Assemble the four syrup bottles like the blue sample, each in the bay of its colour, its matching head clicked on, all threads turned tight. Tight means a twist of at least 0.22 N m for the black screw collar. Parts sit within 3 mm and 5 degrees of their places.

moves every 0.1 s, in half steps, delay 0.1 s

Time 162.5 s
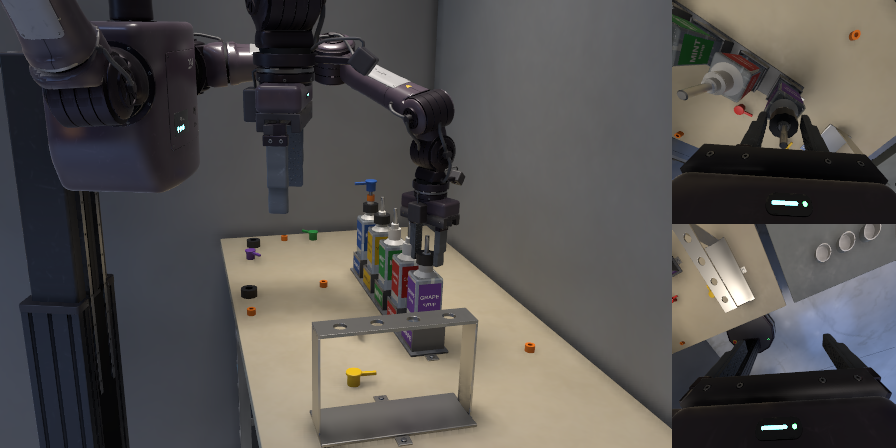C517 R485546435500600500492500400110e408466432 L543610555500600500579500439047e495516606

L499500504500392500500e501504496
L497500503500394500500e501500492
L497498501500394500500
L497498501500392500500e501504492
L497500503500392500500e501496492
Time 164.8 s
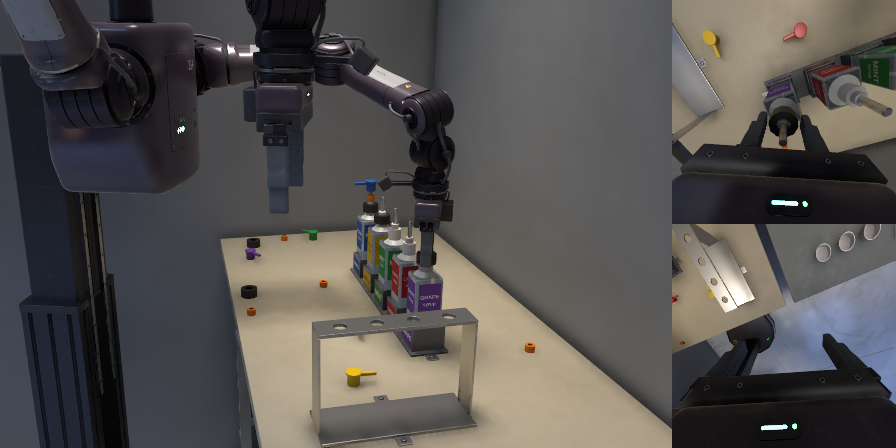C517 R484546434500600500492500400110e408467432 L543610555500600500521500598047e495516606

hold
hold
hold
hold
hold
L499498502498506499500
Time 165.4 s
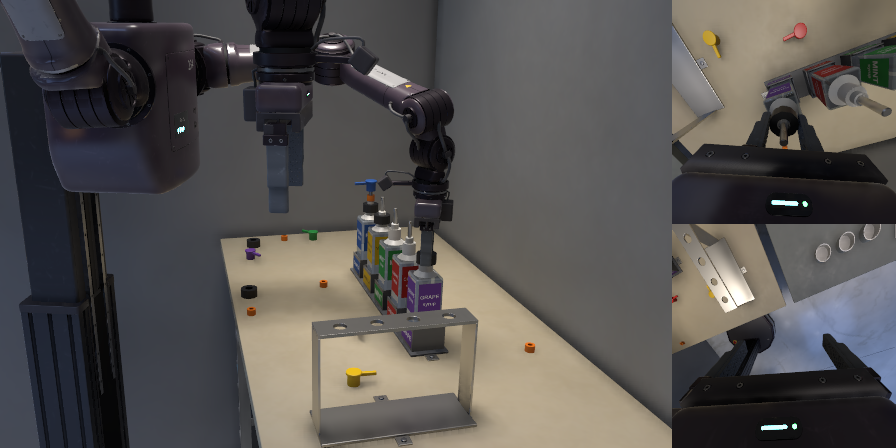C517 R484546434500600500492500400110e408467432 L543610555500600500521500598038e495516606

L499498502498542499490
L497498501500582500500
L497500501501600498500e500478485
L497500501501602498500
L497500501500602500500e499474483
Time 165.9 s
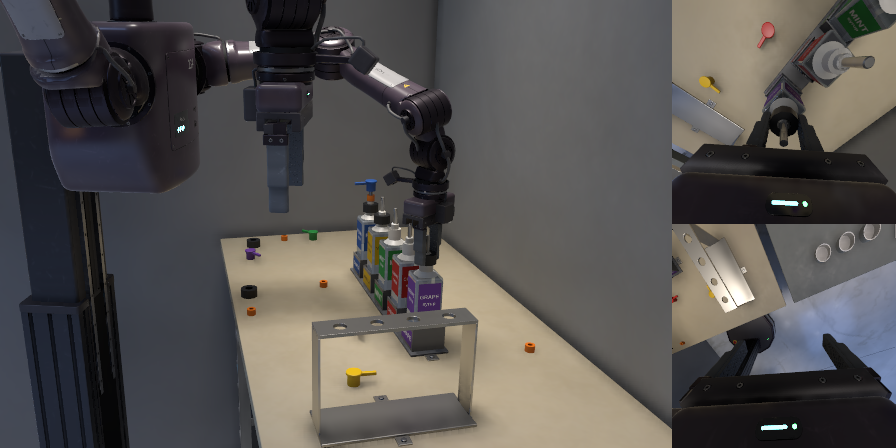C517 R484546434500600500492500400110e408466432 L543610555500600500585500553038e495512605

L497500503500602500500
L497500503500602500500
L497500503500604500500
L497500503500602500500e501500492
L499500504500602500500e501508496
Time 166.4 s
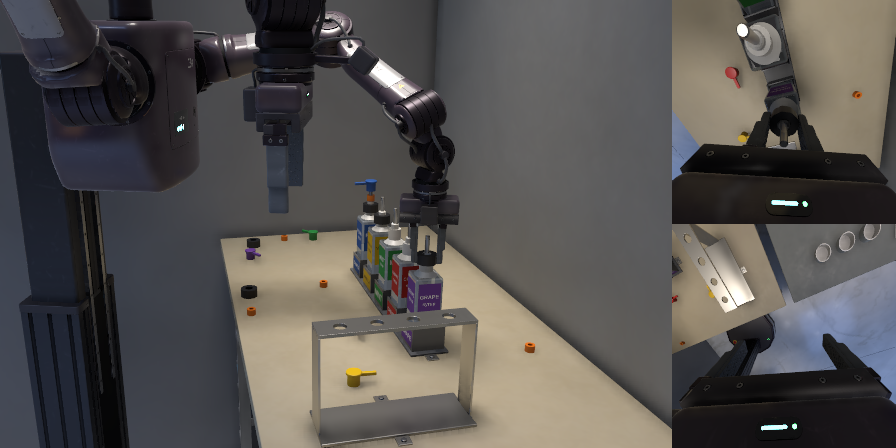C517 R484546434500600500492500400110e408466432 L543610555500600500595500469038e494507603

L499500504500602500500e502508494
L497500503500602500500
L497500503500602500500e501500490
L497500503500602500500e502508492
L499500504500602500500e502508494
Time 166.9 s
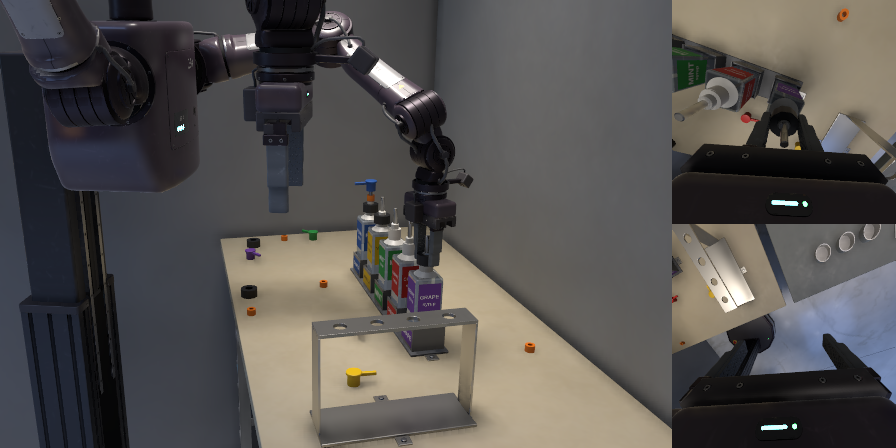C517 R484546434500600500492500400110e408466432 L543610555500600500528500404038e494507603

L499500504500602500500e502508494
L497500503501602498500
L497500503501602498500e501500490
L499500504503604499500e502510492
L499500504500602500500e502508492
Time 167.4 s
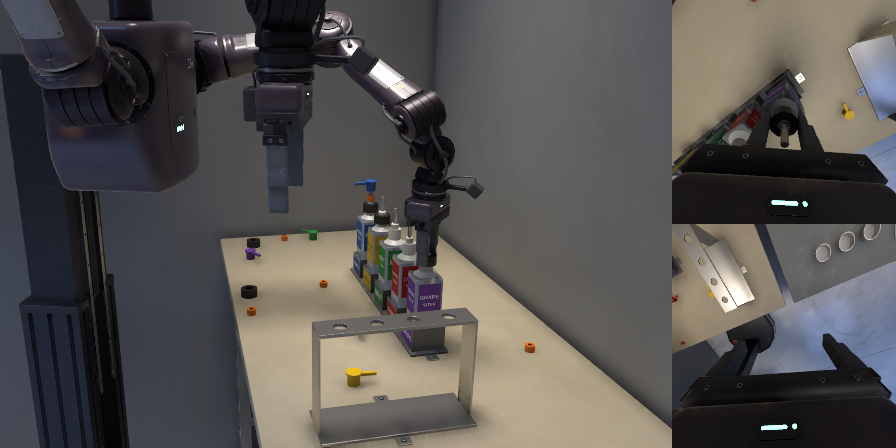C517 R484546434500600500492500400110e408466432 L543610555500600500429500430038e494507602

L499500504500602500500e501502490
L499500504501602498500e501502490
L499502502501602498500e501502492
L499502504501602498500e502504494
L499502502501602498500e502506494
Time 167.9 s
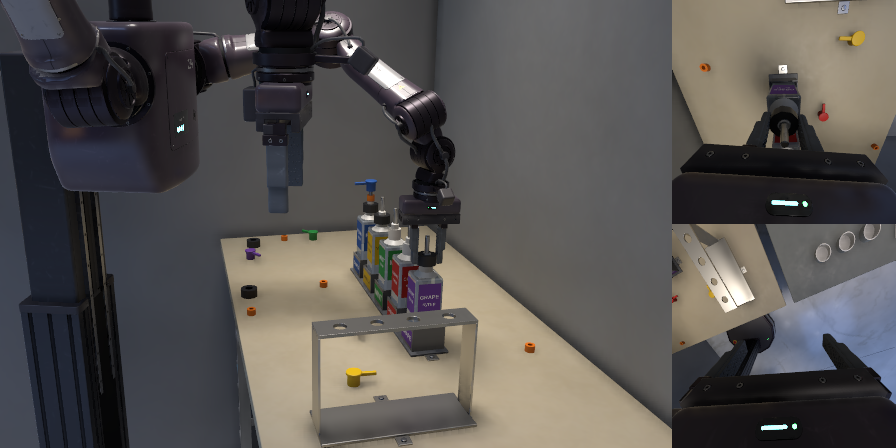C517 R484546434500600500492500400110e408466432 L543610555500600500402500519037e494507602

L499502502501602498500
L499502502501602498500
L499502502501596498500
L499502502500560500500e499494491
L499502504498522499500
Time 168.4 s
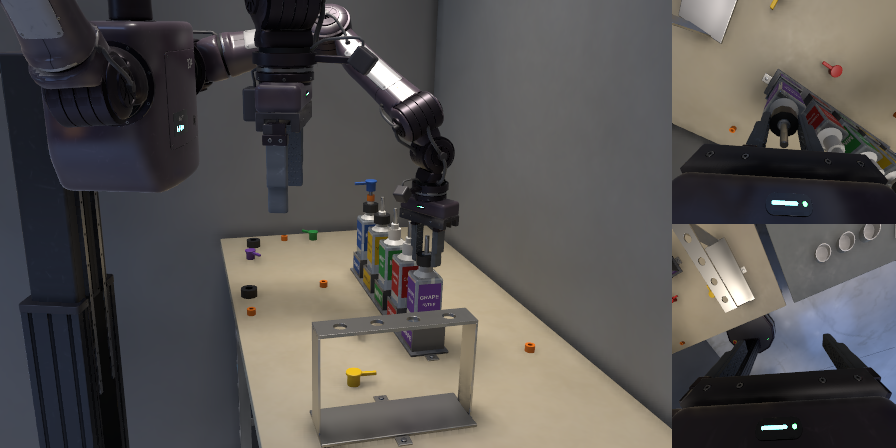C517 R484546434500600500492500400110e408466432 L543611555500600500440500580037e494503600

hold
hold
L499502502501500498510
hold
L499502502500498500500
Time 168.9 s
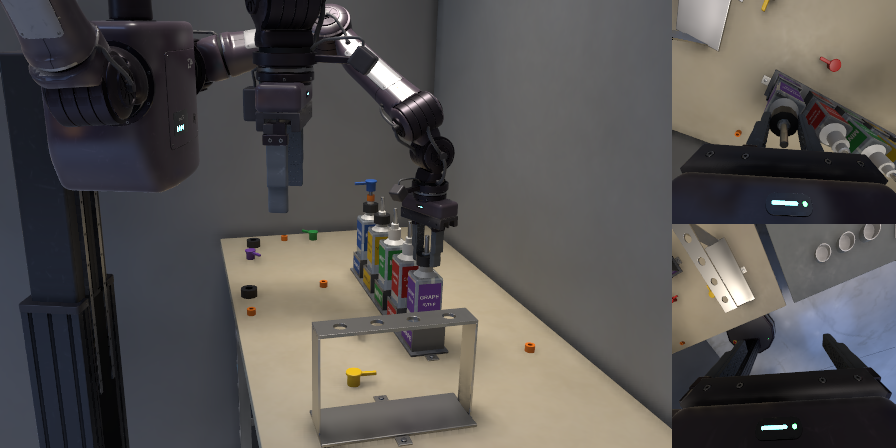C517 R484546434500600500492500400110e408466432 L543611555500600500442500581037e494503600

hold
hold
hold
L496496501499492497500
L496496501501456498500
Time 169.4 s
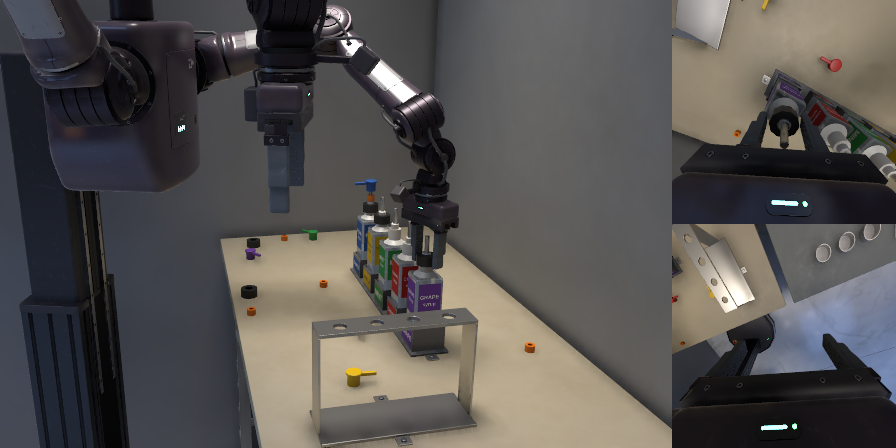C517 R485546435500600500492500400110e408466432 L543611555500600500440500580047e494503600

L497498503500416500500
L499500502498396499500
L497500501500394500500
L497498503500394500500
L497498503500394500500
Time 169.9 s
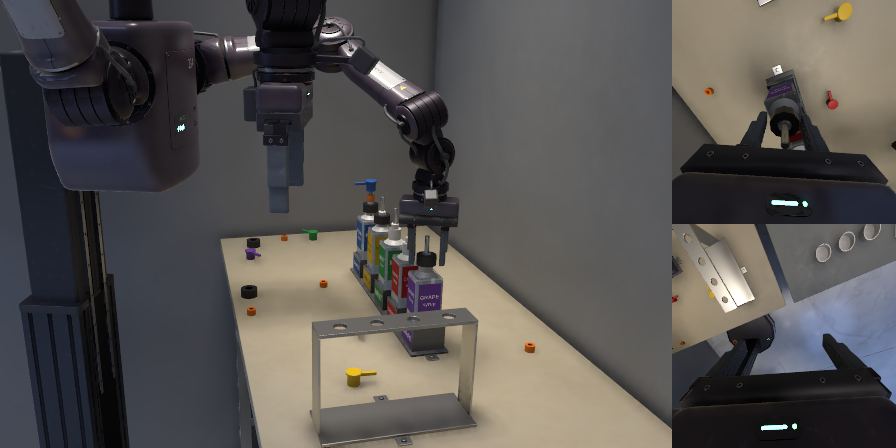C517 R485546435500600500492500400110e408466432 L543611555500600501400500501047e495510604

L497498503500394500500
L497498501500394500500
L497500501498392499500
L497500501500392500500e502512501
L497498503500394500500e501500492
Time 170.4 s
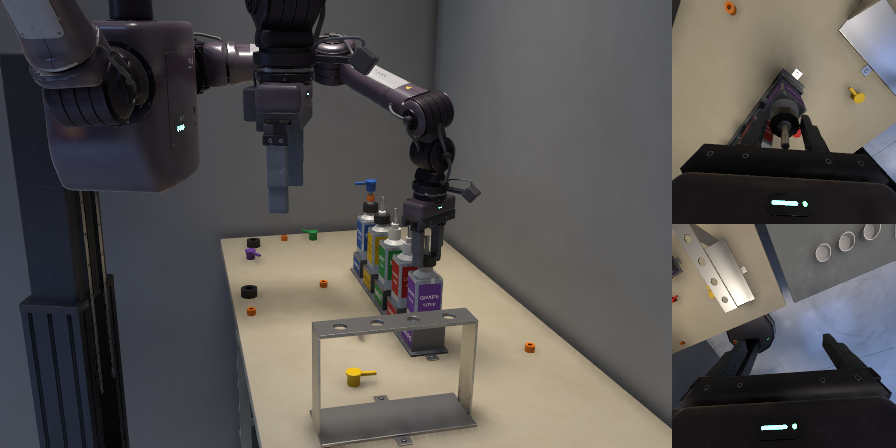C517 R484546435500600500492500400110e408466432 L543611555499600500456500410047e495516606

Re508498501 L497496501501394498500e500500494
L497498501500394500500e501502496
L497500503500394500500e501506496
L499496502500394500500e501502492
L497500503500394500500e501500492
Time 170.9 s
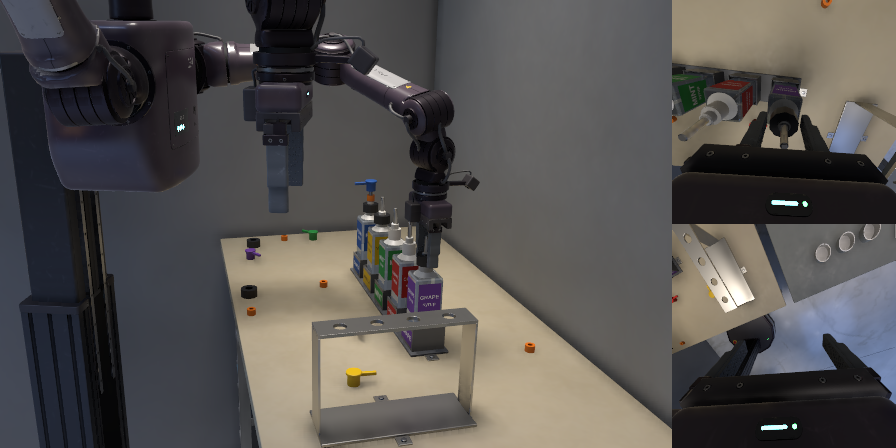C517 R484546435500600500492500400110e408466432 L543611555500600500544500410047e495516606

L497500503500392500500e501500496
L497498501500394500500e501500496
L497498501500394500500e501502496
L497498501500394500500e501504492
L499498502500392500500e502504494
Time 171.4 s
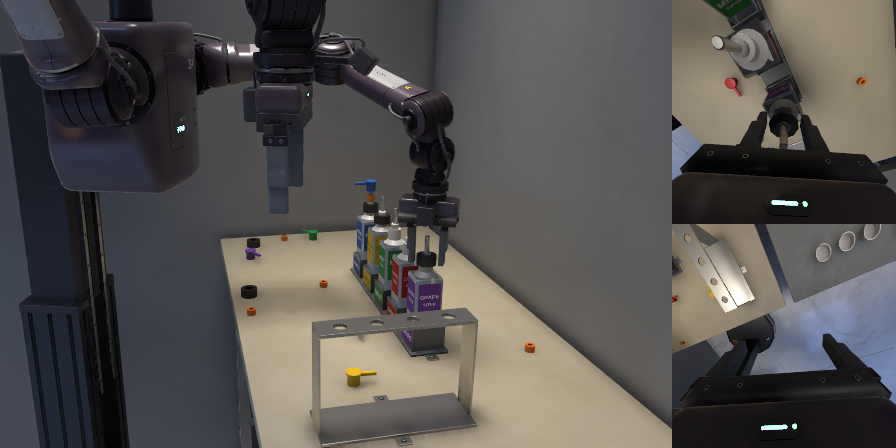C517 R484546434500600500492500400110e408466432 L543611555500600500599500489047e495516606

L497498503500392500500e501502496
L497498503500394500500e501500496
L497500503500394500500e501504496
L497500501500394500500e502502494
L497498501500400500500
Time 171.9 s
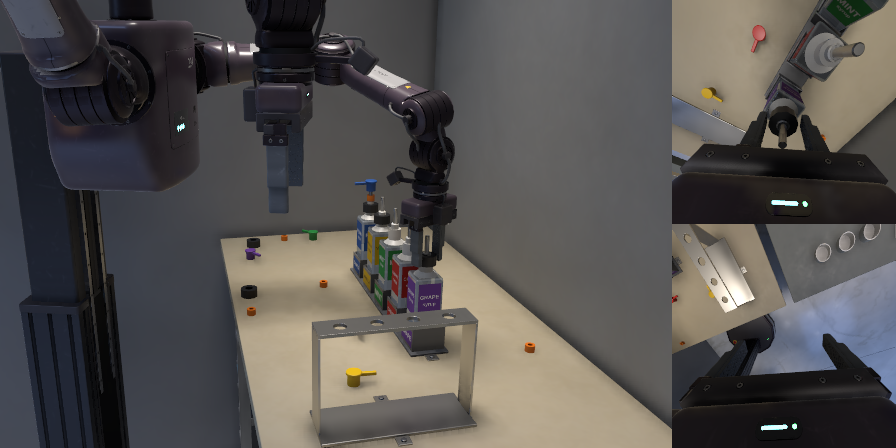C517 R484546435500600500492500400110e408466432 L543611555500600500561500579047e495516607

L497498501500438500500
hold
hold
hold
L497498503500500500483
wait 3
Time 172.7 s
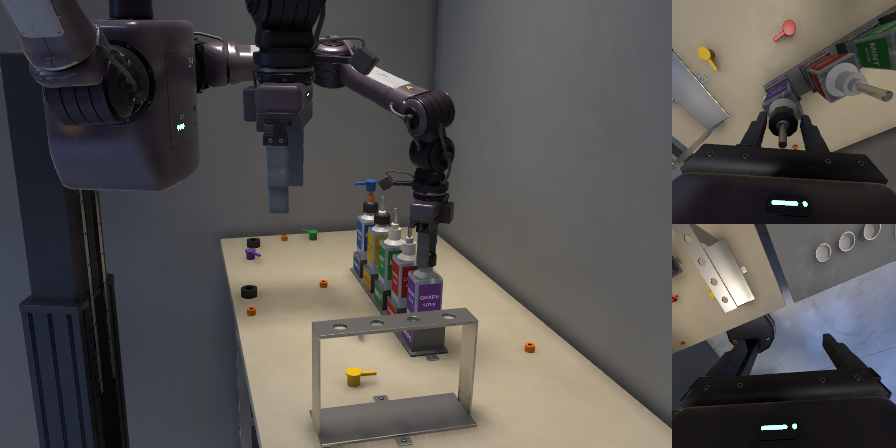C517 R484546434500600500492500400110e408466432 L543611555500600500538500593047e495518607

L497498501
hold
L497498501498524499500e500492494
L497498501498568499500
L497498501500596500490
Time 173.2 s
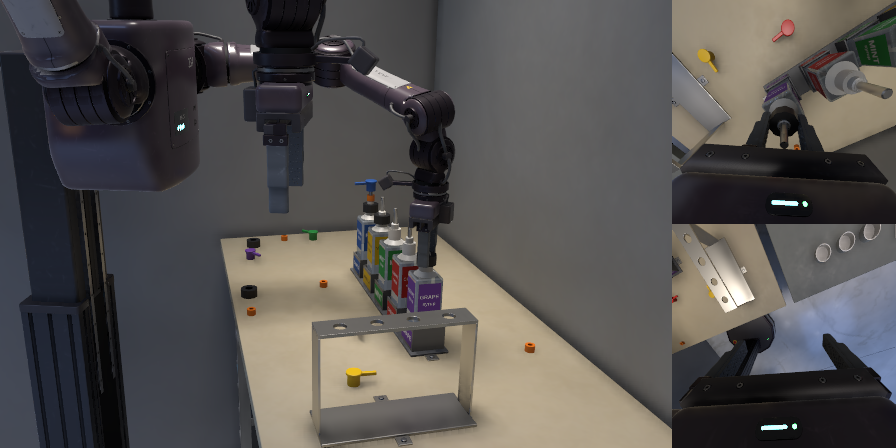C517 R484546435500600500492500400110e408467432 L543611555500600500551500586038e495516606

L497500501500604500500e500474485
L497500503500606500500
L497500503500608500500
L497500503500606500500e498476480
L497500503500606500500
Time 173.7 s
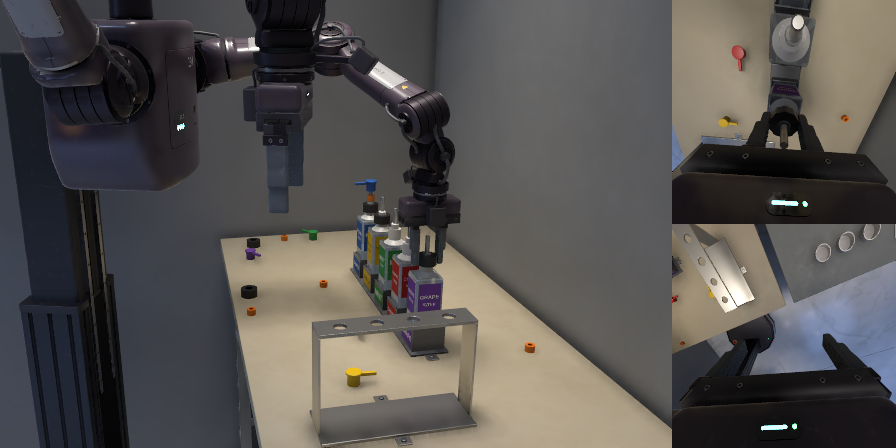C517 R484546434500600500492500400110e408466432 L543611555500600500600500494038e494509603

L497500503500606500500e500492487
L499500504500608500500e502506494
L499500504500606500500e502508494
L499500504500606500500e501504490
L497500503500606500500e501502490
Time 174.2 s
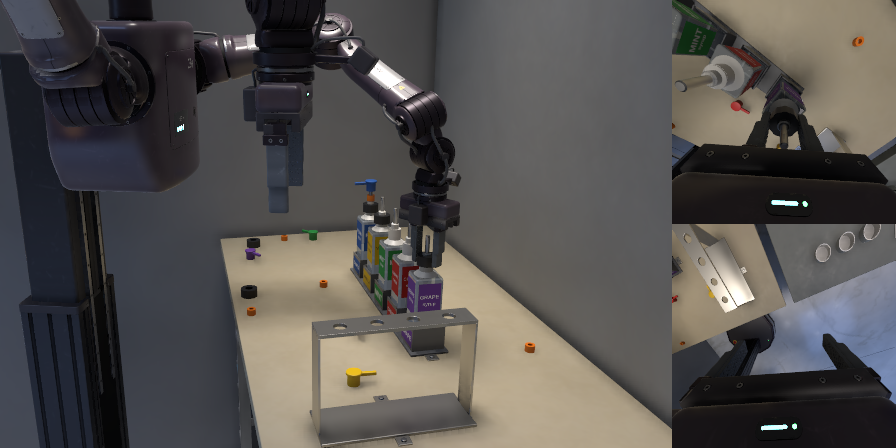C517 R484546435500600500492500400110e408466432 L543611555500600499548500412038e494507602

L497500503501606498500e502506492
L499500504501606498500e502506494
L499500504500606500500e502508494
L499500504503606499500e501504490
L499500504501606498500e501502490
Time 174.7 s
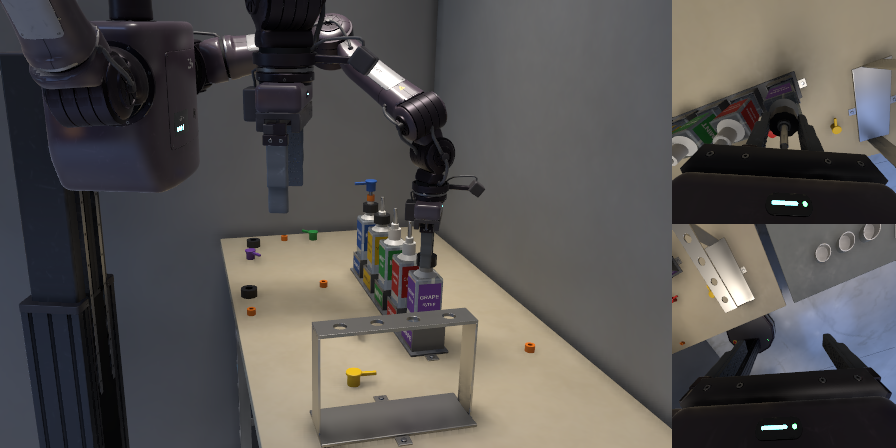C517 R484546435500600500492500400110e408466432 L543611555499600500451499413038e494508602

L499500504501608498500e501500490
L499500504501608498500e501500490
L499500504501606498500e502506492
L499500504501606498500e502506494
L499500504501606498500e502506494
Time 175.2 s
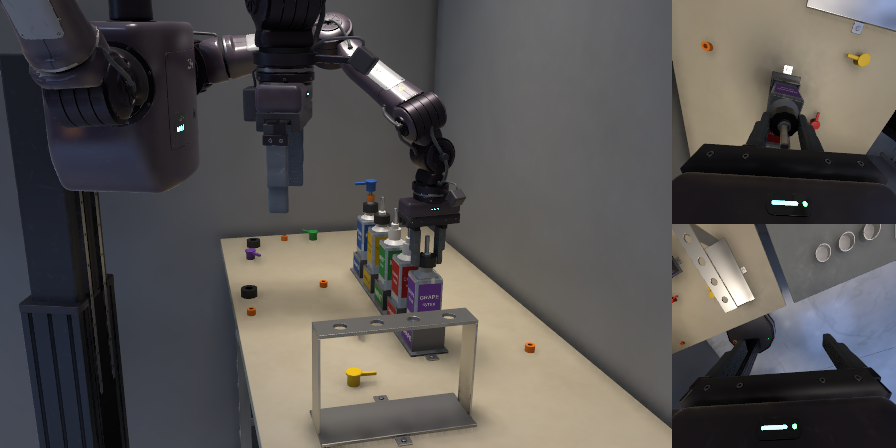C517 R484546434500600500492500400110e408466432 L543611555499600500400499496038e494507602

L499500502501606498500
L499500502501606498500e499488483
L499500502501608498500
L499500502501584498500
L499500502500540500500
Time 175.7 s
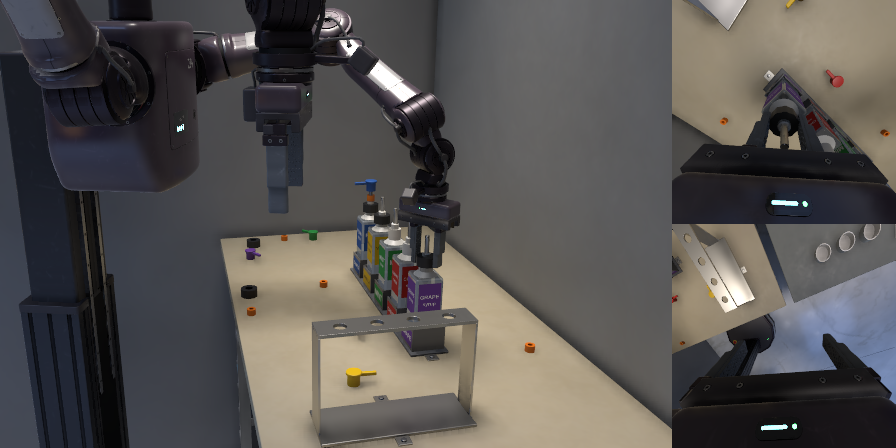C517 R484546435500600500492500400110e408466432 L543611555500600500434500575038e494503600

hold
hold
L497500503
hold
hold
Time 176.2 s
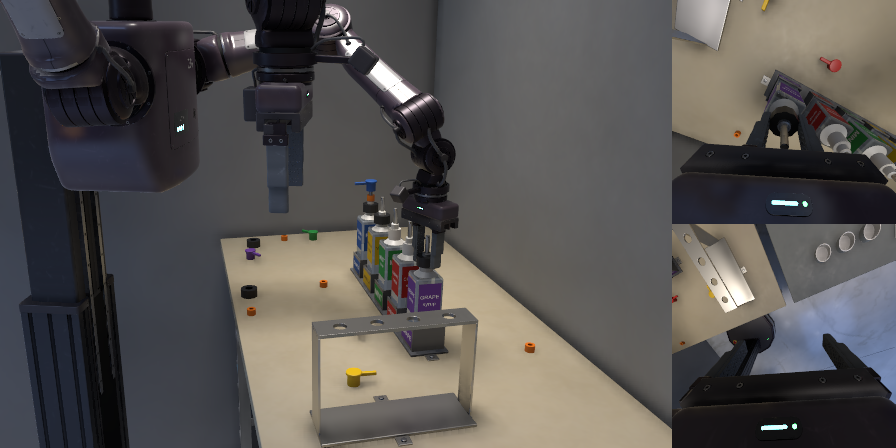C517 R484546435500600500492500400110e408466432 L543611555500600500442500581038e494503599

hold
L497500501501500498510
hold
hold
hold
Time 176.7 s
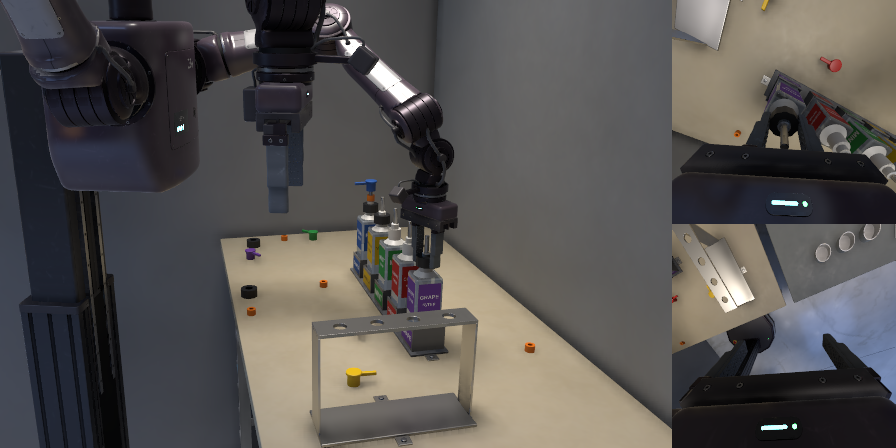C517 R484546434500600500492500400110e408466432 L543611555500600501442500581039e494503599

hold
hold
L497498501498476499500
L499498502498434499500
L499500504500406500500
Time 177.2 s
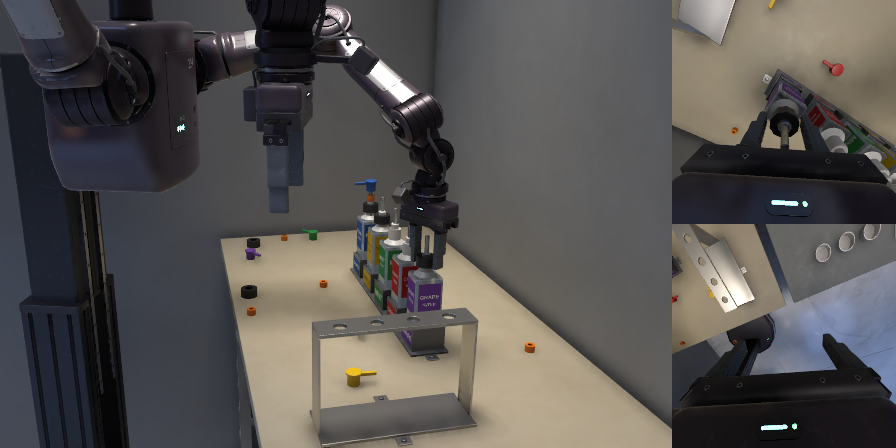C517 R484546434500600500492500400110e408466432 L543611555500600500424500565048e494505601

L497500503500400500500
L497498503500398500500
L497498503500398500500
L497500503500398500500
L497498501500398500500
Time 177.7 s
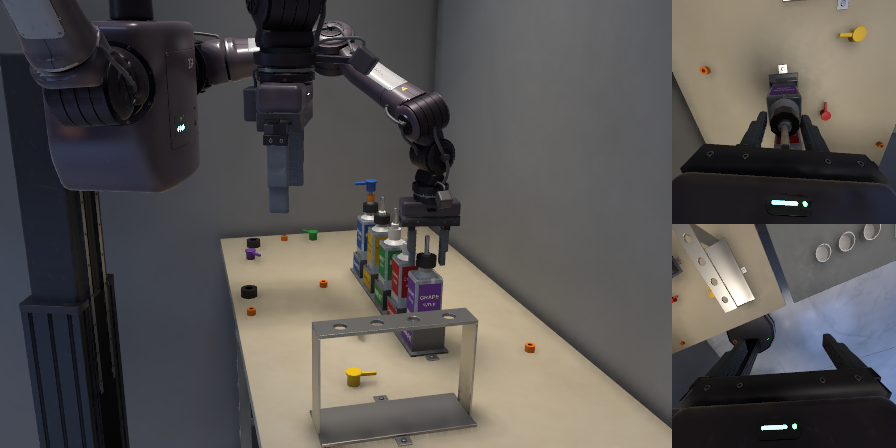C517 R484546435500600500492500400110e408466432 L543611555500600500403500475048e495512604

L497498501500398500500
L497500503500398500500
L497500503500398500500e502512501
L497498501500398500500
L497498501501398498500e501500496
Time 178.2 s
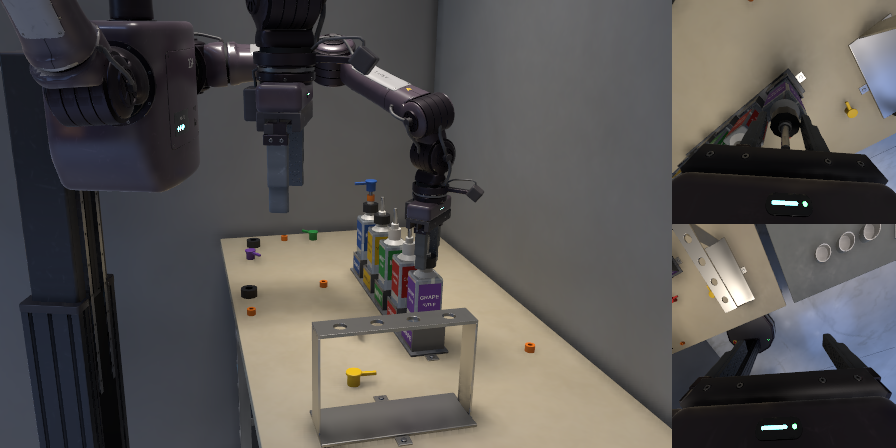C517 R484546435500600500492500400110e408466432 L543611555499600500467500406048e495517606

L497500503500398500500
L497496501500398500500e501498492
L497498503500396500500e501496492
L497498501500398500500e501502496
L497500503500398500500e501502496
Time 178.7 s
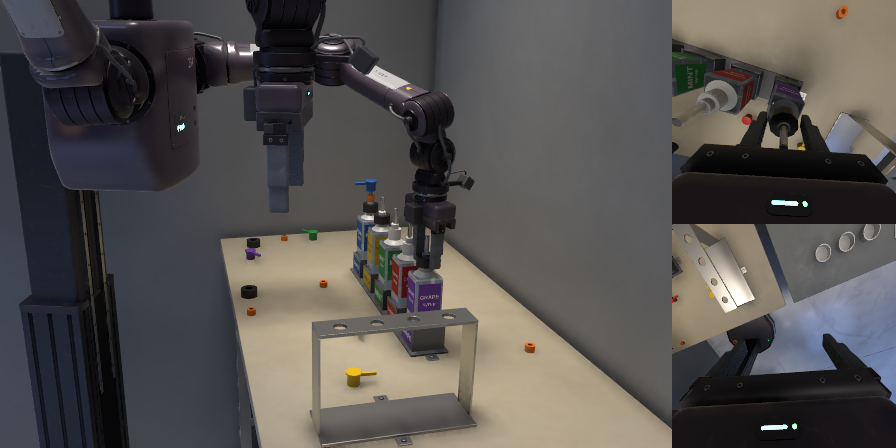C517 R484546434500600500492500400110e408466432 L543611555500600500560500420048e495517606

L497498503500398500500e500500494
L499496502500396500500e501502492
L497500501500398500500e502502494
L497498501500398500500e501502496
L497500503500396500500e501500496
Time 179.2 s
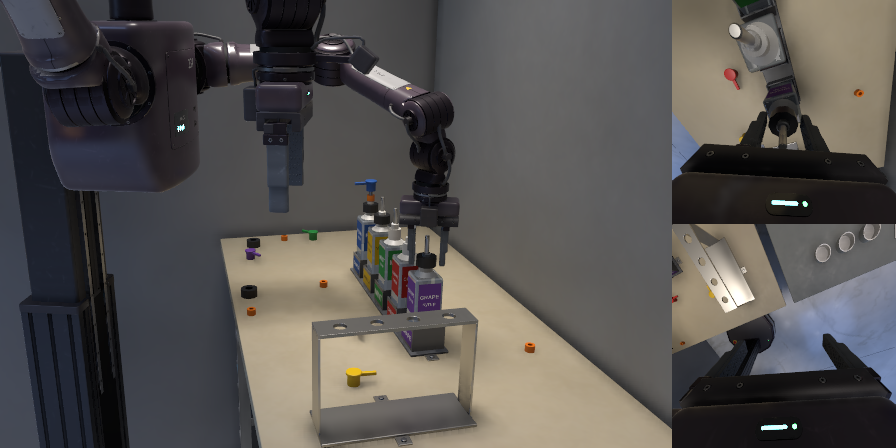C517 R484546434500600500492500400110e408466432 L543611555500600500599500514048e495517606

L497498503500398500500
L499496502500398500500e501502492
L497500503500396500500e501500492
L497498501500420500500
L497500503500462500500
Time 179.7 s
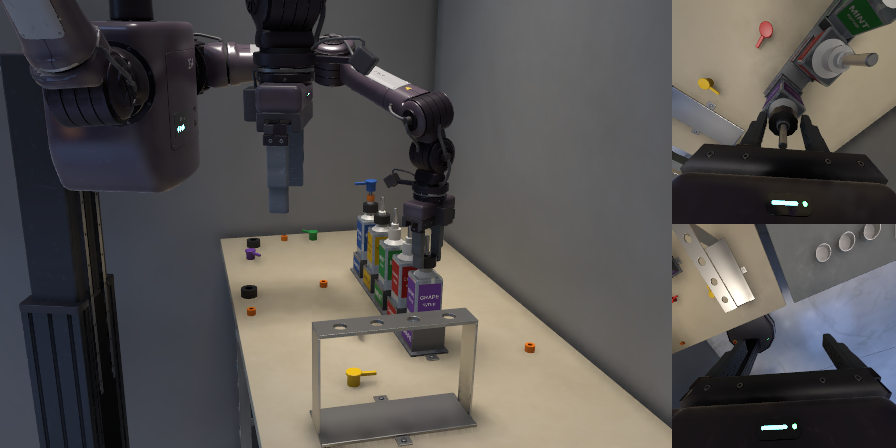C517 R484546434500600500492500400110e408467432 L543611555500600500555500583048e495517607

hold
hold
L497498501500502500480
hold
hold
L497498503
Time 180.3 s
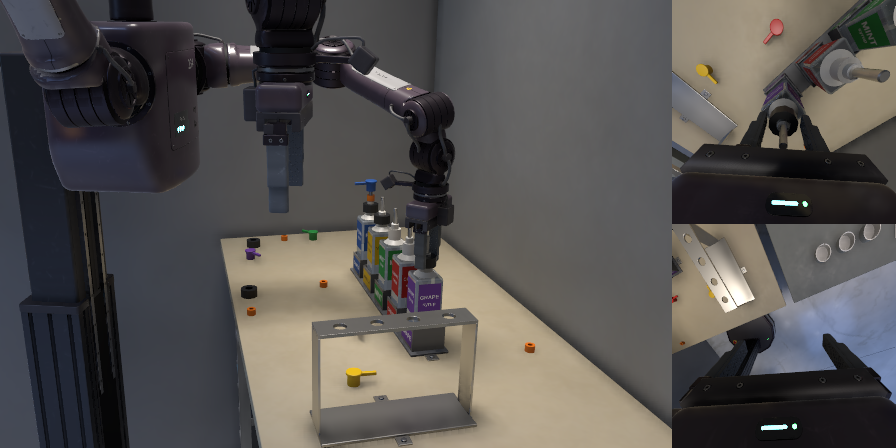C517 R484546435500600500492500400110e408466432 L543611555500600500555500584038e495518606

hold
hold
L497498503500506500500e502494494
L497498501500544500500e501484490
L497500501500584500500
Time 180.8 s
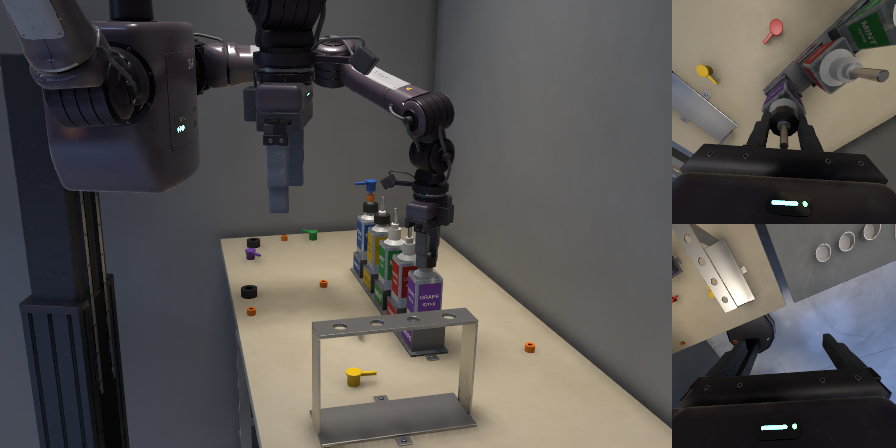C517 R484546435500600500492500400110e408466432 L543611555500600500560500580037e495516606

L497500501500602500500
L497500503500606500500
L497500503500606500500e500476481
L497500503500604500500
L497500503500604500500
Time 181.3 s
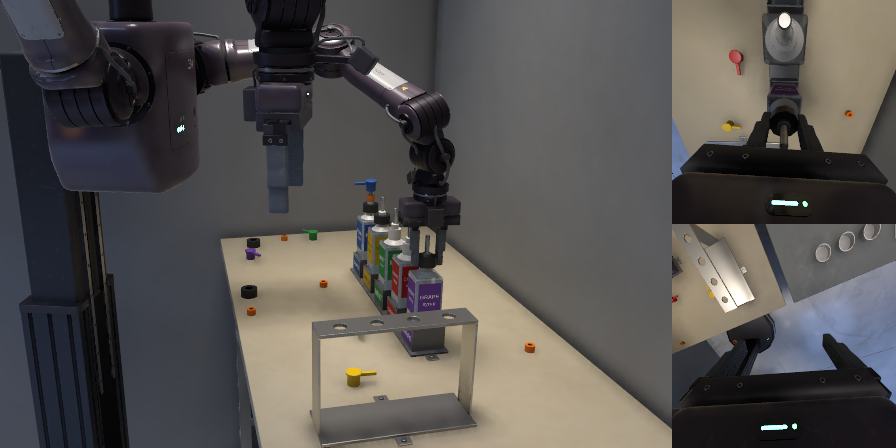C517 R484546434500600500492500400110e408466432 L543611555500600499599500487037e494510604

L497500503500606500500
L497500503500606500500e501500490
L499500504500604500500e502510492
L499500504500604500500e502508494
L499500504501604498500e502506494
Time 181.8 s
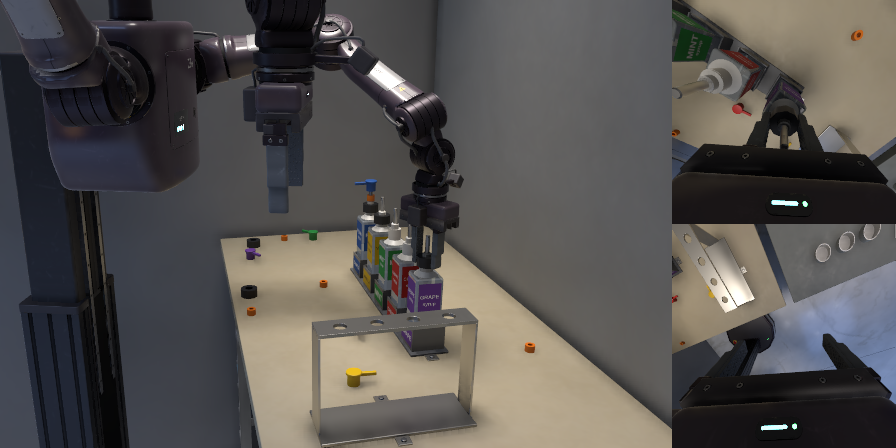C517 R484546434500600500492500400110e408466432 L543611555499600499551500414037e494508602

L499500504501604498500e502508494
L499500504501606498500
L499500504501606498500e501500490
L499500504501606498500e502508494
L499500504501604498500e502508494
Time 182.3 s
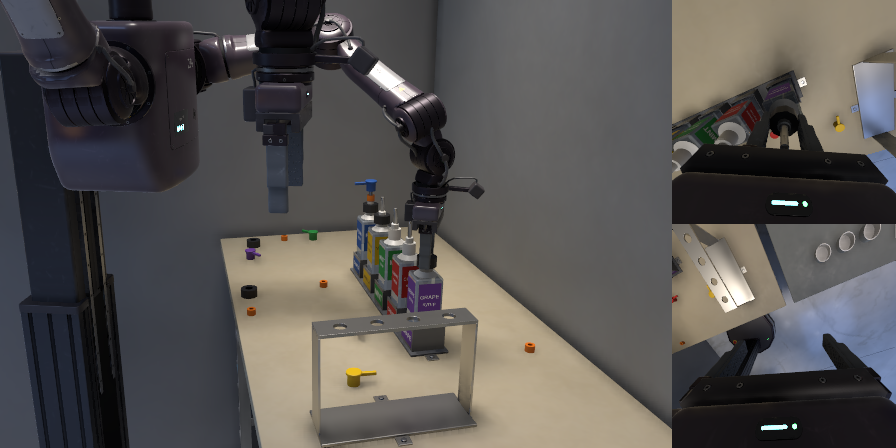C517 R484546434500600500492500400110e408466432 L543612555499600500455499411037e494508602

L499500504501604498500e501500492
L499500502501606498500e501502490
L499500502501602498500e502506494
L499500502501590498500
L499500502501574498500e501506496
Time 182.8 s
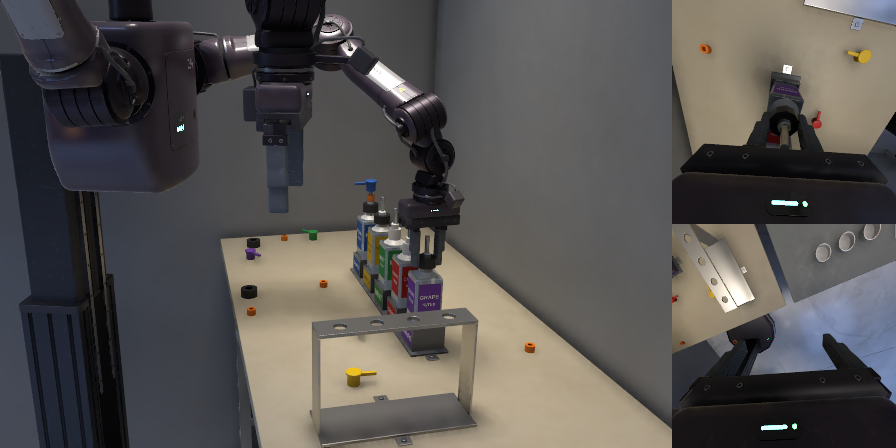C517 R484546435500600500492500400110e408466432 L543612555499600500400499494037e494507602

L499500502501558498500
L499500502500544500500
L499500502500528500500
hold
hold
